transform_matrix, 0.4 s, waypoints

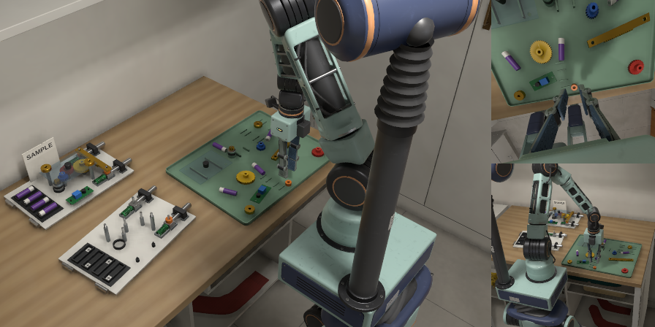R 330 -174 69, -1 0 -100, 5 -100 0, 28. Base. Camera -357 794 1068, 50 -58 -64, -75 -66 0
matrix: 0.999 0.046 -0.006 0.330 0.046 -0.999 0.000 -0.174 -0.006 -0.001 -1.000 0.069; gripper: 0.028
base: 0.000 0.000 0.000

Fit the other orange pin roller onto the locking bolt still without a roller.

matrix: 0.999 0.046 -0.006 0.327 0.046 -0.999 0.000 -0.176 -0.006 0.000 -1.000 0.032
